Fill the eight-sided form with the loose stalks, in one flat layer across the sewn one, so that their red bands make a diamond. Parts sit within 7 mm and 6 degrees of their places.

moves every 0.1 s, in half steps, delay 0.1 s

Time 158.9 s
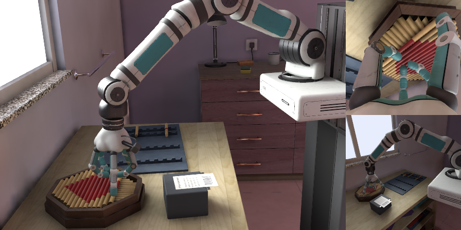C518 R451632508491600499402491518021t500481633i595471642m510515632r489515632l404470643e534513545

R494486609492558500500l491496493
R493492610494558498500i509496492l487495489
R493496610494558498500
R491498610492558498500
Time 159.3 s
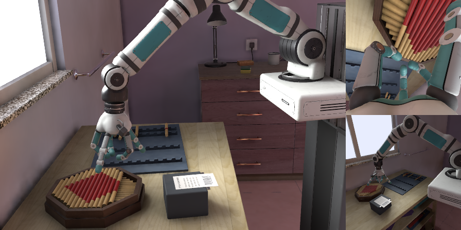C518 R450628529491600497418494558022t500481632i608465633m511516632r489515632l397467638e535506556

R493498610492558498500l493498494
R493498610494558498500i501500499
R493498610494558498500l496499496
R491498610492558498500l498499498
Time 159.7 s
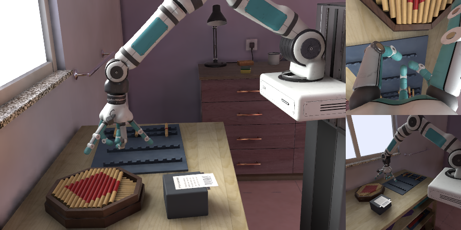C518 R448628553491599496450499587022t500481632i612463630m511516632r489515632l390464632e534503567

R491498610492558498500l499499499
R493498610492558498500
R493498610492558498500
R491498610492558498500
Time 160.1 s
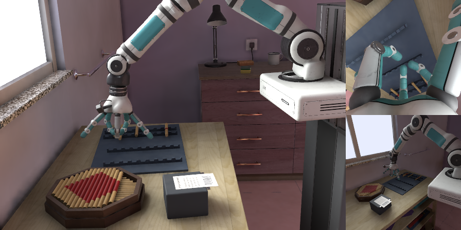C518 R446628576490599494492505600022t500481632i612464629m511516632r489515632l387463629e533504578

R491498610495558496500
R494498609493558496500
R494498609493558496500
R491498610493558496500
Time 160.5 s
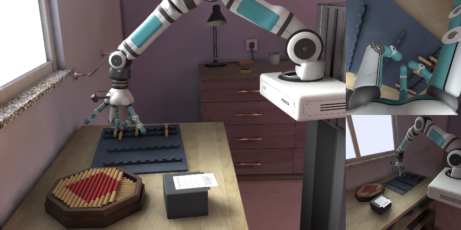C518 R444628599490599492535511593022t500481632i612464629m511516632r489515632l387463629e532506590

R491498610493558496500
R492498608492558498500
R494504609493558496500
R495512605493558496500
